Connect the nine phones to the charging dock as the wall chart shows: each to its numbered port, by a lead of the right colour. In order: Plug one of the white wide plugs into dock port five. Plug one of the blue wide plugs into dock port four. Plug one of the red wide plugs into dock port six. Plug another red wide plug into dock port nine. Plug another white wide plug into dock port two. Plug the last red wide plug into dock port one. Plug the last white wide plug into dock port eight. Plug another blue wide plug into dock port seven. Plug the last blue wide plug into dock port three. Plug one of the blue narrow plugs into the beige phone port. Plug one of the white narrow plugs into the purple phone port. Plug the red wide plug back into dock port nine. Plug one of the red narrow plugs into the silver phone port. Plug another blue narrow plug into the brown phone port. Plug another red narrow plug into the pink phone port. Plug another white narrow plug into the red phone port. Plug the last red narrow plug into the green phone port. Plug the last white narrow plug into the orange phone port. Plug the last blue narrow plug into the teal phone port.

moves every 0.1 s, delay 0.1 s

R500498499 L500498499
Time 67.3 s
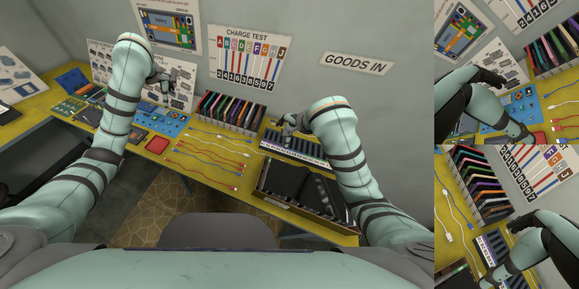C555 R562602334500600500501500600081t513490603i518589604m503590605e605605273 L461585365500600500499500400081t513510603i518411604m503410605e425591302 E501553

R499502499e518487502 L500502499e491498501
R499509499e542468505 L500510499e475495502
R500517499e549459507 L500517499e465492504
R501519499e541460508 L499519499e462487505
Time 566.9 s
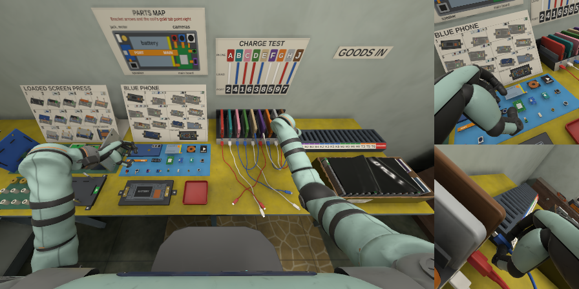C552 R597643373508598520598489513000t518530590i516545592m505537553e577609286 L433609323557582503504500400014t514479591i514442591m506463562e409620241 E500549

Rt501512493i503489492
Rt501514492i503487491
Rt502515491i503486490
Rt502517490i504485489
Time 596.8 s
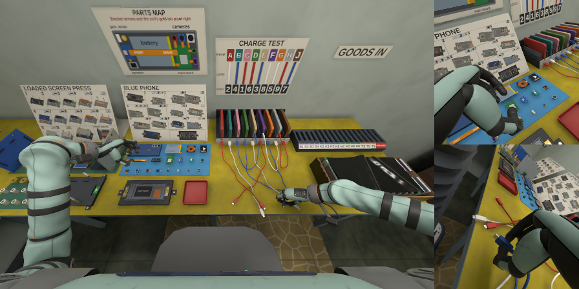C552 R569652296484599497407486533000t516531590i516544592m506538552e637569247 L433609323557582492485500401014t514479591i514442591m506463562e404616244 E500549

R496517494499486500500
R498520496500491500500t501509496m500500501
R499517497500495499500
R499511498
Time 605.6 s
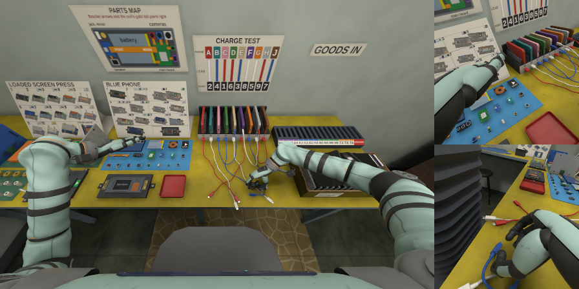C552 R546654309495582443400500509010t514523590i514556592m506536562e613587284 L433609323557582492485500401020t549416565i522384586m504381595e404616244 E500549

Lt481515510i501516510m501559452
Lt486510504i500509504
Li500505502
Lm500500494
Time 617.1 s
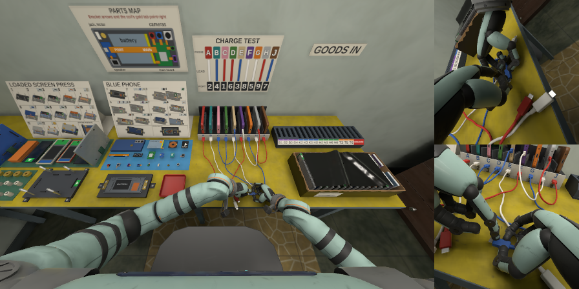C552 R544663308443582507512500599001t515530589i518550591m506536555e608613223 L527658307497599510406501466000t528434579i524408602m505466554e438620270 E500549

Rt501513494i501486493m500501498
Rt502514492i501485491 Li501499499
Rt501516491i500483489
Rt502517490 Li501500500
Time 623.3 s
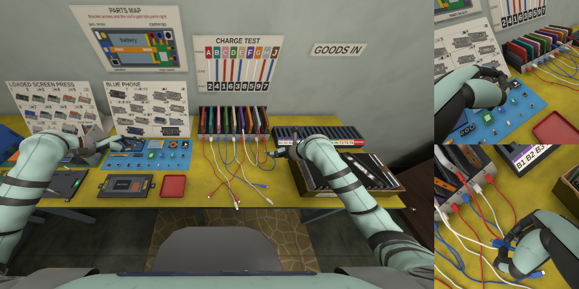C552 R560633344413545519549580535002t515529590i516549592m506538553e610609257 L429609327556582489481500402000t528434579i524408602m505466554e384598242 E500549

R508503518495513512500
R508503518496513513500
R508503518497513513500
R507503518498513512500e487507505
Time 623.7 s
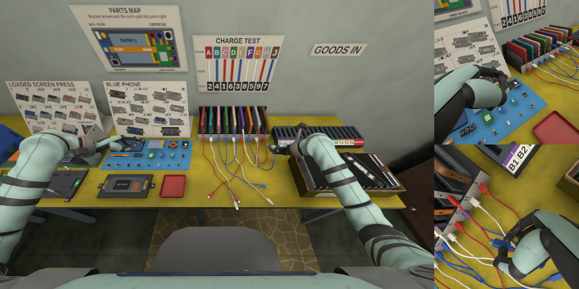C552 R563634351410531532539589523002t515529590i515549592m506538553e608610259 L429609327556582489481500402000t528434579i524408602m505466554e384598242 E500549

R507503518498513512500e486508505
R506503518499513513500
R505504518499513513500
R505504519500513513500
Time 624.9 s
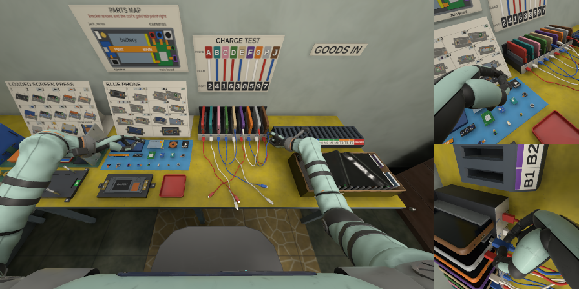C552 R568640377428492569501599512002t515529590i515549592m506538553e592615269 L429609327556582489481500402000t528434579i524408602m505466554e384597242 E500549

Rt500509495i502491495
Rt500508496
hold
hold
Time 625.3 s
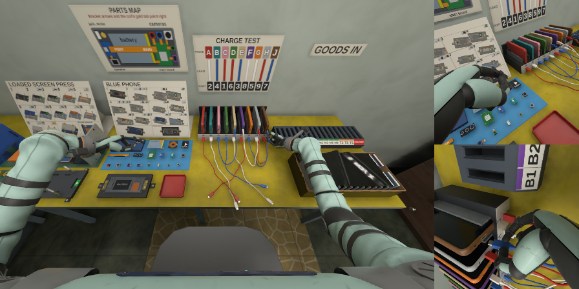C552 R568640377428492569501599512002t514529590i516549592m506538552e591615270 L429609327556582489481500402000t528434579i524408602m505466554e384598242 E500549

hold
hold
hold
hold
R500498501499504501500
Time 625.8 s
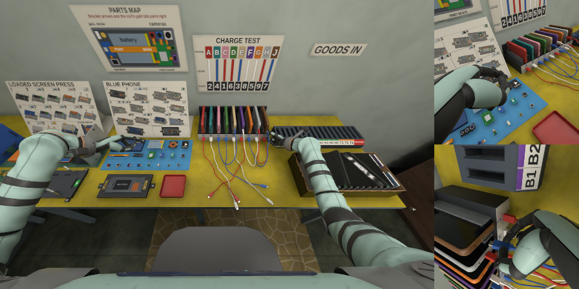C552 R568640377428492569501599512002t514529590i516549592m506538552e591615270 L429609327556582489481500402000t528434579i524408602m505466554e384597242 E500549

R500498504497507503500
R500499504496508503500
R500499504496508503500
R500498502498505502500
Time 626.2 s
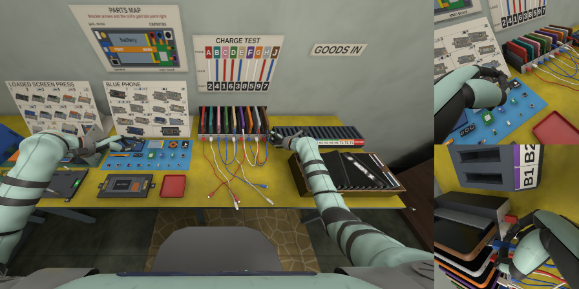C552 R568640379436493576499600508002t514529590i516549592m506538552e590615270 L429609327556582489481500402000t528434579i524408602m505466554e384597242 E500549

R500498500t502509496
R500499501
R500499502
R499499502
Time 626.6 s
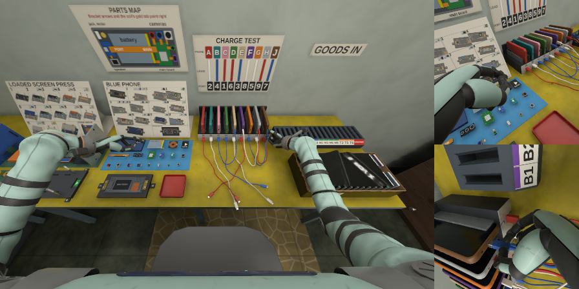C552 R568640381438493578498600507003t514529590i516549592m506538552e590615270 L429609327556582489481500402000t528434579i524408602m505466554e384598242 E500549

hold
R499500500t502510495
R499501500t503512494i502489494m500500501
R500501500499499500500t502511494i501490494
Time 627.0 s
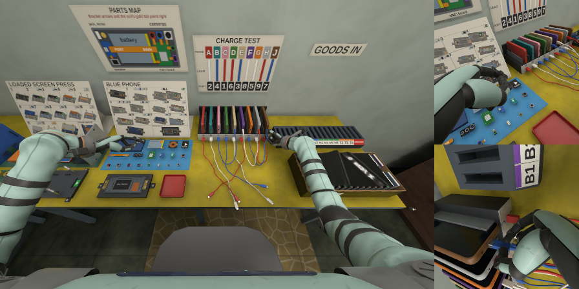C552 R568640381438493578498600507002t514529590i516549592m506538552e589615271 L429609327556582489481500402000t528434579i524408602m505466554e384598242 E500549

R502500500497498500500t503510496i500491495
R502498501493495500500t503512494i498489493
R503496501489492499500t503514493i501488492
R504495501488491499500t504515492i502486491
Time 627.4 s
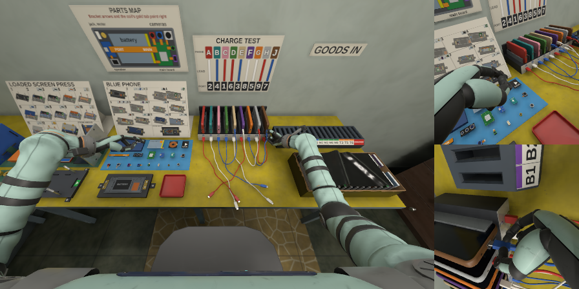C552 R568641381434499575498600499002t514529590i517549592m506538553e590613274 L429609327556582489481500402000t528434579i524408602m505466554e384598242 E500549

R504495502491493500500t504517491i501485490
Rt503518489i500483488
R501497501501500500500
R500498500502501499500
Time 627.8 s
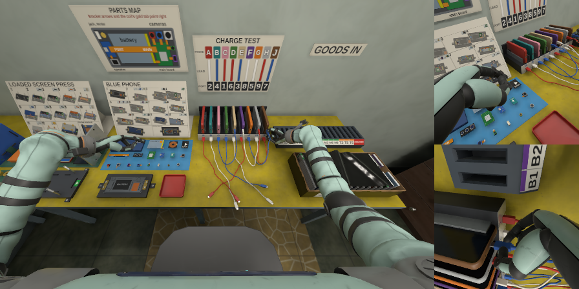C552 R569640381429506570498599490002t514529590i515549592m506538553e593608279 L429609327556582489481500402000t528434579i524408602m505466554e384598242 E500549

hold
hold
Rt504521487i505480485
Rt505525482i506476480
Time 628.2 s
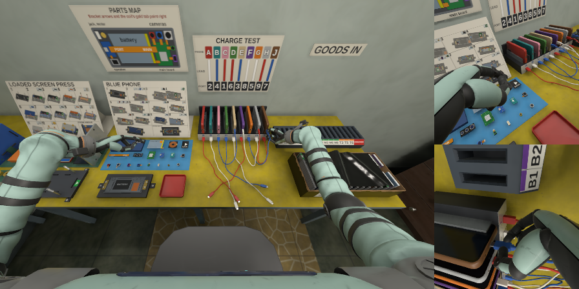C552 R569640381429506570499600490002t514529590i515549592m506538553e593609279 L429609327556582489481500402000t528434579i524408602m505466554e384598242 E500549

R500498501t504526481i506476479
R499498502499500500500
R499498503
R499498504499500500500
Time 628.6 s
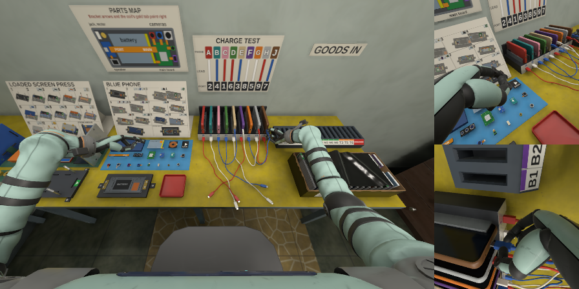C552 R568640382429507570499599489002t514529590i515550592m506538553e593608279 L429609327556582489481500402000t528434579i524408602m505466554e384598242 E500549

hold
hold
hold
R500498502499500500500
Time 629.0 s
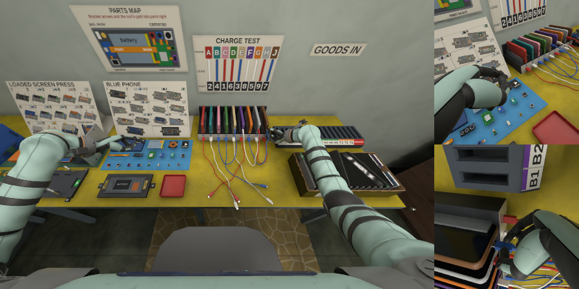C552 R568640382429507570499599489002t512529590i515550592m506538553e593608280 L429609327556582489481500402000t528434579i524408602m505466554e384598242 E500549

R500498502498500500500
R500497502499500496500
R500497502500500492500
R500498503
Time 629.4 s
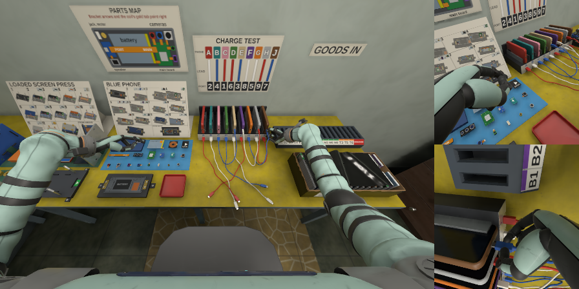C552 R568640382430511570503599487002t512530590i515550592m506538553e593607281 L429609327556582489481500402000t528434579i524408602m505466554e384598242 E500549

R500498503500500499500
R500498503500500507500
R499498503500500514500
R499498503500500510500
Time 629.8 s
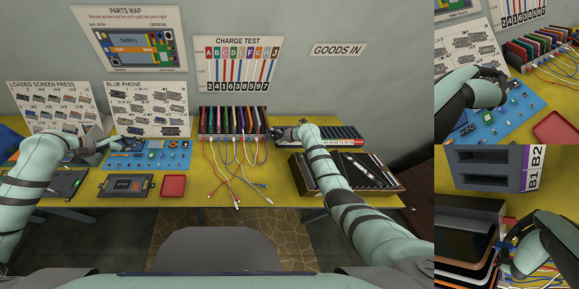C552 R568640383429506570496599487002t512530590i515550593m506538553e593607281 L429609328556582489481500402000t528434579i524408602m505466554e384598243 E500549

R500498503t508526481
R500498503501500497500
R500498503501500494500
R500498503500500495500
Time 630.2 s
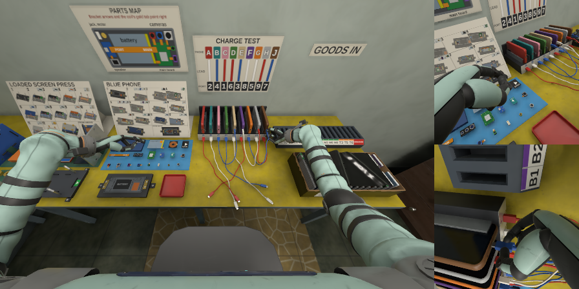C552 R568640383429506570496599487002t512530590i515550593m506538553e593607281 L429609328556582489481500402000t528434579i524408602m505466554e384598243 E500549

hold
hold
R500498504499500500500
hold
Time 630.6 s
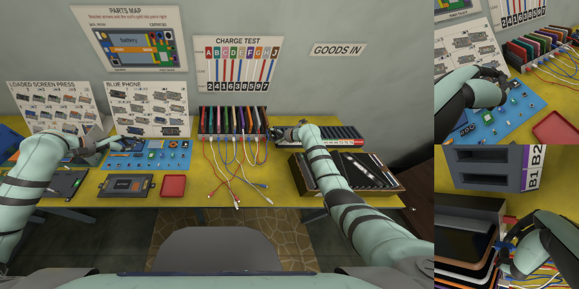C552 R569640383429509570499599486002t512530590i515550593m506538553e593607281 L429609328556582489481500402000t528434579i524408602m505466554e384598243 E500549

hold
hold
R500498506498500500500
R500498507497500500500
hold
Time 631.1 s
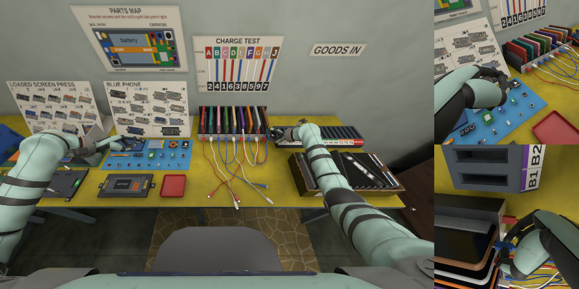C552 R569640383429510570499599485002t512530590i515550593m506538553e593606282 L429609328556582489481500402000t528434579i524408602m505466554e384598243 E500549

Rt507525481
hold
hold
R500499502t504514492i503485491
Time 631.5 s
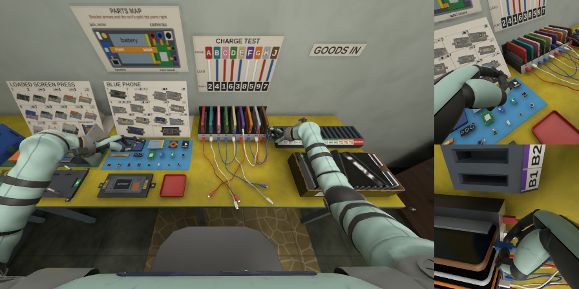C552 R569640383429511570499599483002t512530590i515550593m506538553e593606283 L429609328556582489481500402000t528434579i524408602m505466554e384598243 E500549

R501498498t501500500i500499500
R501498497t501499500i500501500
Rt501498500i500502500
Rt501498500i500503500
